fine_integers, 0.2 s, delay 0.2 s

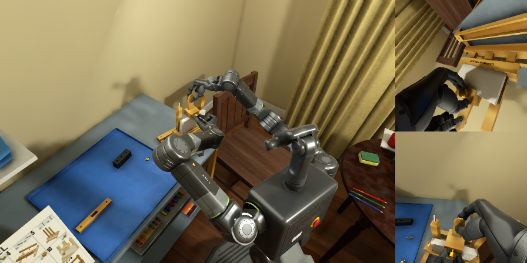R 653 2 297, 14 47 -87, 99 -1 15, 4, tips 15 36 124, 22 54 126, 9 55 125, -11 42 56, -22 42 51. L 597 -1 219, 100 7 0, -6 82 57, 30, tips 14 -24 124, 24 -68 125, 6 -69 125, -10 -41 64, -22 -39 59. Base. Camera -172 621 1137, 54 -44 -72, -58 -81 7
65331,164,29741,-19775,-20260,-6588,378,1520,3601,12406,2226,5442,12555,930,5517,12498,-1055,4249,5604,-2198,4156,5068,59675,-132,21948,4258,15399,5329,2966,1417,-2420,12417,2365,-6848,12540,635,-6923,12525,-980,-4099,6436,-2158,-3880,5932,0,0,0

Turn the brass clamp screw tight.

65418,180,29289,-19811,-20263,-6541,0,1989,6499,11108,1903,3326,11567,485,3959,11611,-1077,4272,5579,-2157,4155,5062,59747,-284,21894,11,15721,1111,2954,1397,-2413,12444,2377,-6907,12582,632,-6938,12533,-979,-3995,6594,-2130,-3957,5932,3,10,5
